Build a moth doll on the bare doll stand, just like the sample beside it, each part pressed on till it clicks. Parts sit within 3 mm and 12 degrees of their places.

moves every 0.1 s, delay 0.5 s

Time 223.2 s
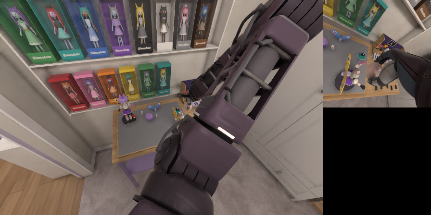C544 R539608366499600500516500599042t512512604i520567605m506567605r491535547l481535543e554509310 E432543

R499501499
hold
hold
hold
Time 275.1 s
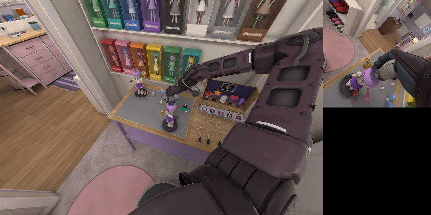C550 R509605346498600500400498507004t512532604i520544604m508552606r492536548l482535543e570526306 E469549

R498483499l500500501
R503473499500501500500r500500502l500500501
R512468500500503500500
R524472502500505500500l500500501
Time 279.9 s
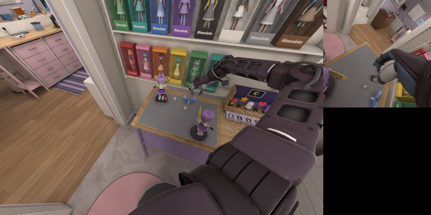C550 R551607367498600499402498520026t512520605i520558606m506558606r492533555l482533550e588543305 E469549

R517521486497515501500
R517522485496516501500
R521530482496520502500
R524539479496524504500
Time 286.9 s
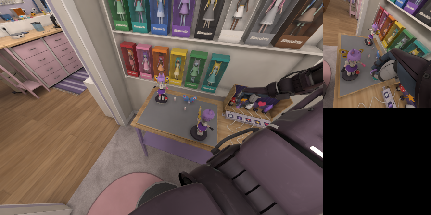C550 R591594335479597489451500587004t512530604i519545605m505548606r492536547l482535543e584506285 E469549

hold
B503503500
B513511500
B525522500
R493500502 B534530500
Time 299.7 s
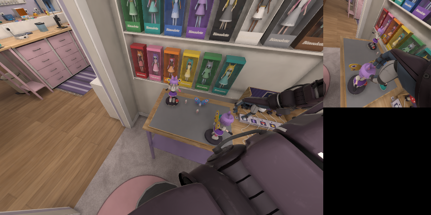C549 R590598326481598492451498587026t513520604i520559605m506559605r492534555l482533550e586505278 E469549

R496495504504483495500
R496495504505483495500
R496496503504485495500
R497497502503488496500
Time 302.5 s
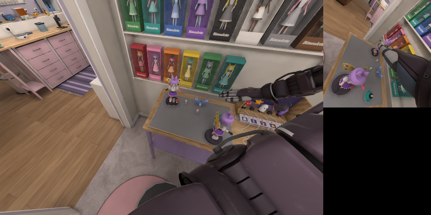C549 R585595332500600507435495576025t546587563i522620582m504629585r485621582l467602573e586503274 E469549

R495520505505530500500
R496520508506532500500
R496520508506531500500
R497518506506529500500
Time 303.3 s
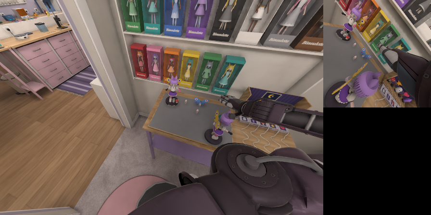C549 R582610337508598519512481597025t546587563i522621582m504629585r485621582l467602574e607545252 E469549

hold
hold
hold
hold
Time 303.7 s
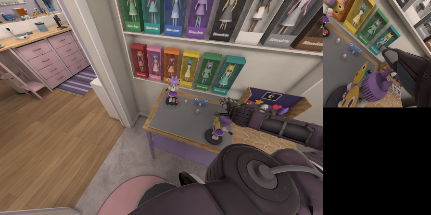C549 R582614338513597521538475589025t546587563i522621582m504629585r485621582l467602573e607553258 E469549

hold
R499502500
Rl500502498
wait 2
R499502500l499501499
R498504500
R498506500499501499500
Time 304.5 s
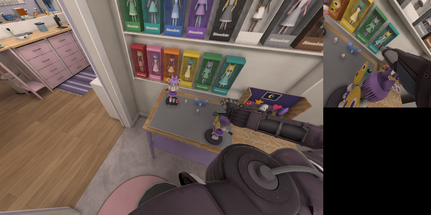C549 R583615338513597522539475589025t546587563i522621582m504629585r485621582l467602573e607553259 E469549

R498506500
R499506500
R499506500
R498506500
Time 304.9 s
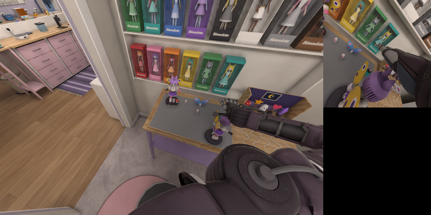C549 R583615338513597522539475589025t546587563i522621582m504629585r485621582l466604571e607554259 E469549

R498505500
R499504501
R499505500
R499505500
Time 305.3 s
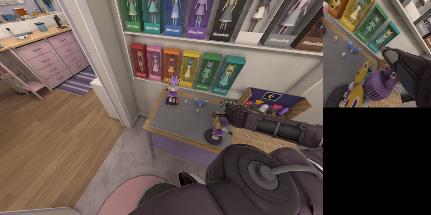C549 R583617338514597521540475588025t546587563i522621582m504629585r485621582l466604570e607554260 E469549

R498505500
R498504500
hold
R499502500
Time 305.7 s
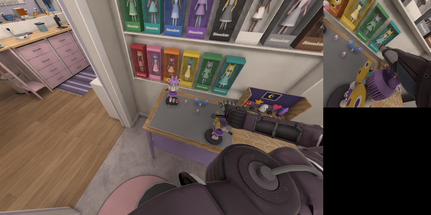C549 R583619338514597521540475588025t546587563i522621582m504629585r485621582l466604570e607554261 E469549

hold
hold
hold
R499502500
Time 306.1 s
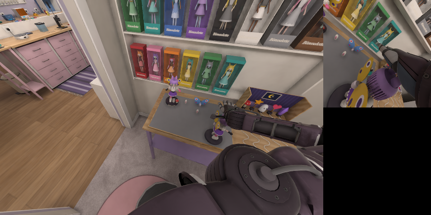C549 R582620338514597521540475589025t546587563i522621582m504629585r485621582l466604570e607555262 E469549

R499503500
R498504500
R498504500
R499504500
R499504500
R499505500
R498505500
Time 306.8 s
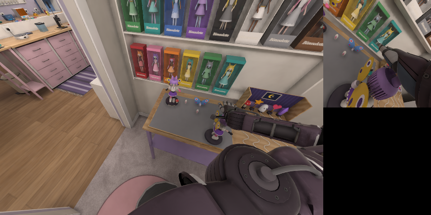C549 R583621338514597521540475589025t546587563i522621582m504629585r485621582l466604570e607555262 E469549

R499501500
hold
hold
hold
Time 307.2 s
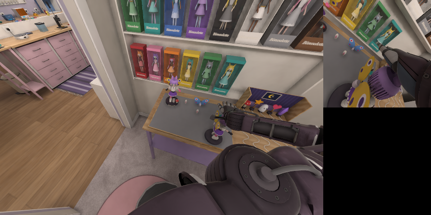C549 R583622338514597521540475588025t546587563i522621582m504629585r485621582l466604570e607555263 E469549

hold
hold
R498503500
R498505500
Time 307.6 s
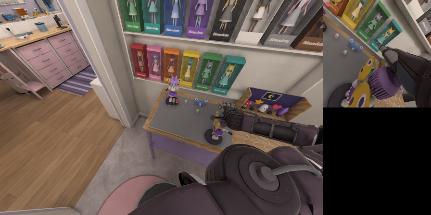C549 R583622338514597521540476589025t546587563i522621582m504629585r485621582l466604570e607555262 E469549

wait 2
R500504500
R501505500
R502506499
R501507499
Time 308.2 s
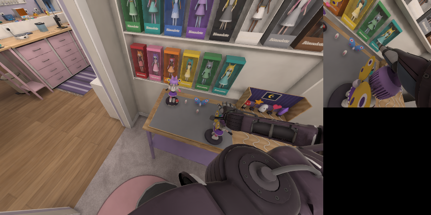C549 R583622338514597521540475589025t546587563i522621582m504629585r485621582l466604570e607555263 E469549

hold
R500506499
hold
hold
R499506500
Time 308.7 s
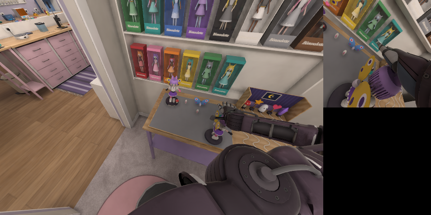C549 R583623338514597520540475589025t546587563i522621582m504629585r485621582l466604570e607555263 E469549

R499507500
R499508500
R500509499
R500510499
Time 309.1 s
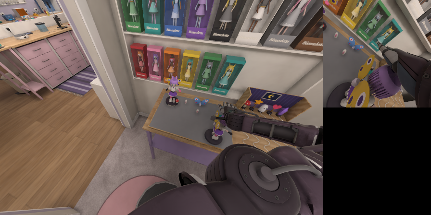C549 R584623338514597520539476589025t546587563i522621582m504629585r485621582l466604570e607555263 E469549

R501511499
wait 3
R500512500
R500514500
hold
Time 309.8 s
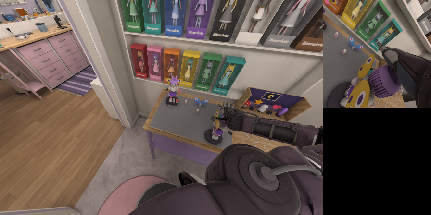C549 R584623338514597520539476589025t546587563i522621582m504629585r485621582l466604570e607555263 E469549

hold
R500514501501500501500
hold
hold
hold
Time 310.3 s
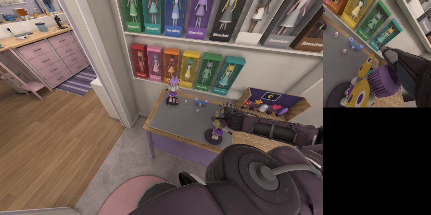C549 R584623339514597520539476589025t546587563i522621582m504629585r485621582l466604570e608555264 E469549

R500515500
R500516499
hold
hold
hold
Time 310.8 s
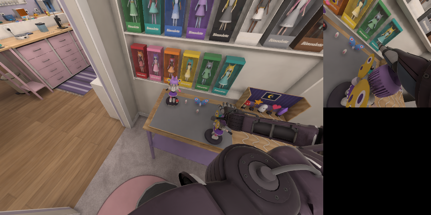C549 R584623339514597520539476589025t546587563i522621582m504629585r485621582l466604570e608555264 E469549

R500517496495500502500
R500517493490500503500
hold
R501516497497501501500
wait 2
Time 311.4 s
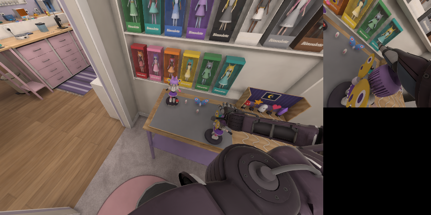C549 R584623338514597519539477589025t546587563i522621582m504629585r485621582l466604570e608554264 E469549

hold
R500513498
R500511498
R500508498
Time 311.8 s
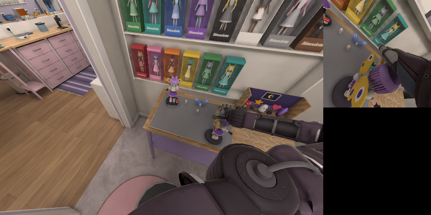C549 R584624337512599510539486591025t546587563i522621582m504629585r485621582l466604570e608553265 E469549

R500505499
R500502499
R500498499
R499492498
R499484499
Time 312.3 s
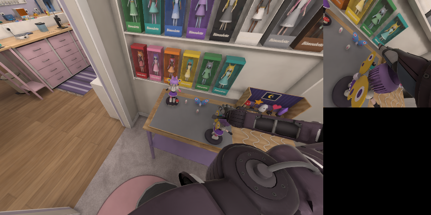C549 R584623336512599510539486591025t546587563i522621582m504629585r485621582l466604570e608552264 E469549

R498479499
R498477500
R499481500
R499485500
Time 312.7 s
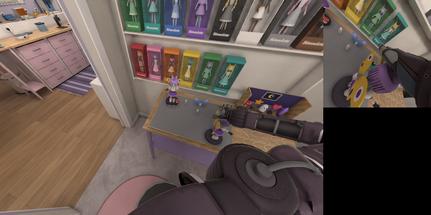C550 R584622335511599510540487591025t546587563i522621582m504629585r485621582l466604570e607552261 E469549

R499492500
hold
hold
hold
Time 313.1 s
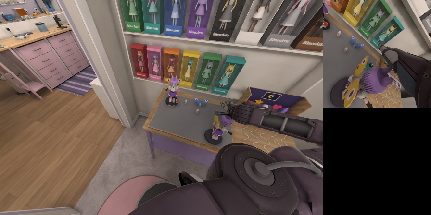C549 R584614335511599510540486591025t546587563i522621582m504629585r485621582l466604570e607549258 E469549

hold
hold
R498502501
hold
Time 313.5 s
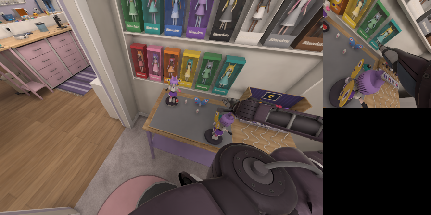C549 R584611335511599510540486591025t546587563i522621582m504629585r485621582l466604570e607548257 E469549

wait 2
R499492500500497500500
R499482500500493500500e500492485
R499476499499488500500e499486481
R499476498498483500500e497482481
R500480499498480500500
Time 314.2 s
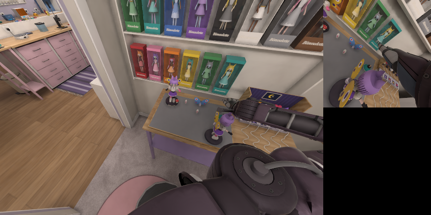C549 R584611335511599510540486591025t546587563i522621582m504629585r485621582l466604570e607548257 E469549

R500484500498479500500
R500489500498479500500
R499493500498478500500
R500497499498478500500
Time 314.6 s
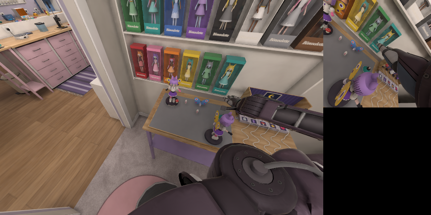C549 R584604335510599510529487595025t546587563i522621582m504629585r485621582l466604570e607544252 E469549

R500500499498478500500e491469507
R500501500499479499500
R500501501499480499500
R500502500498479499500
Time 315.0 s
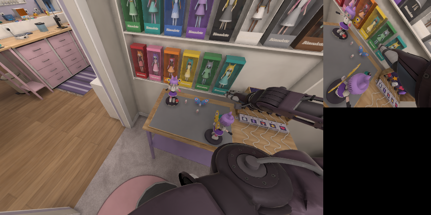C549 R584597335507599510501490600025t546587563i522621582m504629585r485621582l466604570e605533248 E469549

R498502499498478500500
R498501498498478501500
R498501499498478500500
R498501499498478500500
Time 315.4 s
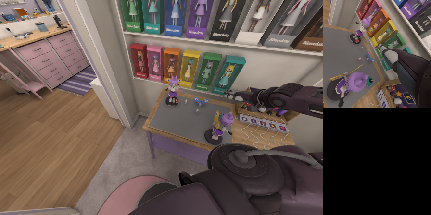C549 R585597334504600509472493596025t546587563i522621582m504629585r485621582l466604570e602525251 E469549

R499501500498478499500
R500501500497479499500
R500501500497479499500
R499501499498479500500
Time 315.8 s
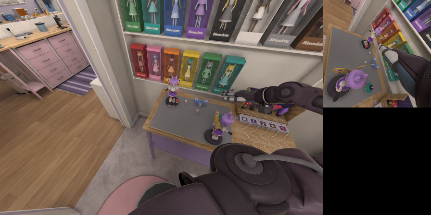C549 R585597334502600507445495584025t546587563i522621582m504629585r485621582l466604570e606539249 E469549

R499501499498479500500
R499502500498479499500
R499501500498479499500e498498521
R499501500498483499500
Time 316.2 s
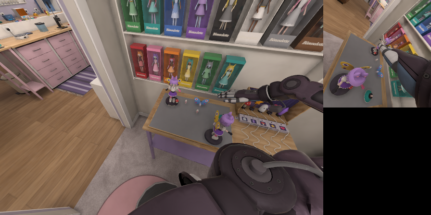C549 R585597333501600504423498564025t546587563i522621582m504629585r485621582l466604570e607545254 E469549

R499501500498487500500e497490515
R499501500499493500500
hold
hold
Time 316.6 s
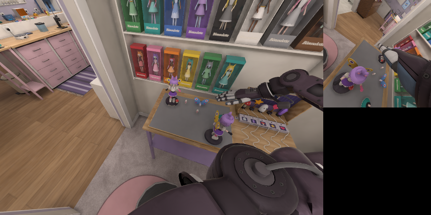C549 R586597333500600502408499539025t546587563i522621582m504629585r485621582l466604570e607547261 E469549

hold
hold
Rt503499501i500499502m500500501l500501499
Rt516484509i499492508m500495505r500493507l500499501
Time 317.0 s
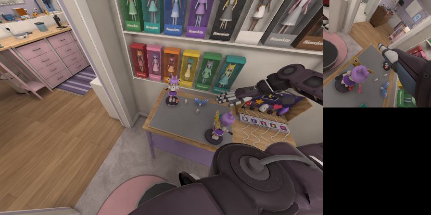C550 R586596333500600500403500524025t546587563i522621582m504629585r485621582l466604570e606544265 E469549

Rt518460525i499484515m501483514r502459519l502482514
Rt499437536i498478517m501469517r505424503l510447514
Rt463425533i498478513m501469513r506426469l515433487
Rt451439517m501479506r504457459l511452467
Rt465464503l509482469
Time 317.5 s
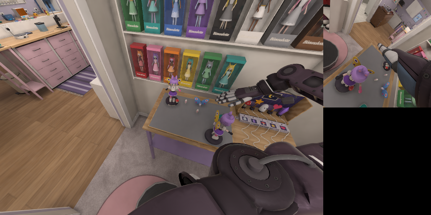C549 R586596333500600500403500524027t552583565i522618585m504628587r485620584l466604570e606544265 E469549

Rt485484497l504499486
Rt492494498m500499500r500500495l501500494
R499502500t495513500i500488501m500487500r500501496
R499504500t497516501l500500499
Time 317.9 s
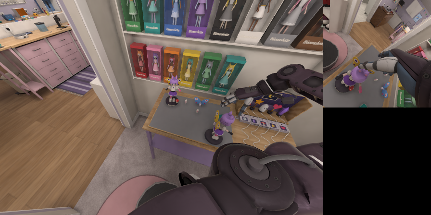C549 R586596333500600500403500524075t532505606i520592603m505593605r491535567l479534566e606544265 E469549

R498506500i500488500m500488500
R498508500t500511500i500489500m500488500
R498509500t500513500i500488500m500488500
R499509499t500513500i500489500m500488500
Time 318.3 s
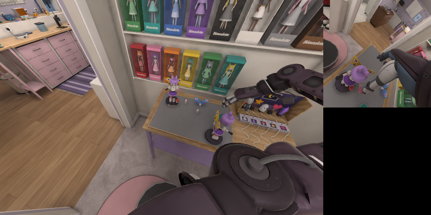C549 R586596333500600500403500524080t514493604i520585605m505587605r491534557l482533550e606544265 E469549

R499508500t500503500i500495500m500494500
R499508500t500504499i500498499m500497499r500500499l501500499
R498508500t500503500i500495500m500495500l501500500
R498508499t500503500i500498500m500498500
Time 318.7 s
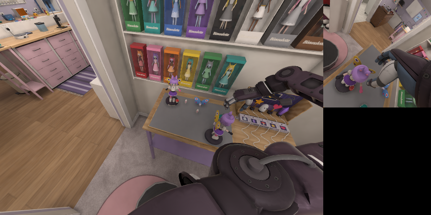C549 R586599333500600500403500524045t513511605i520569606m505569605r491534556l482533550e606544265 E469549

R499507499t500507499i500496500m500496499r500500498l500500499
R499507500t500501500i500499500m500499500r500499500l499500500
R499506500t500504499i500497500m500497500r500500499l500500499
R498506500t500501500i500499500m500500501r500500501l500500501
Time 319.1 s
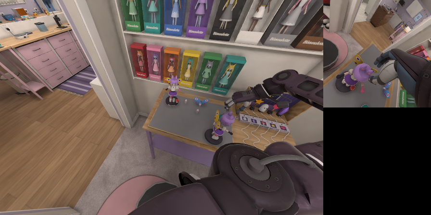C549 R586602333500600500403500524031t513518604i520562605m505562605r491534555l482533550e606545266 E469549

R499505500t500498500
R499504500
R499503500
hold
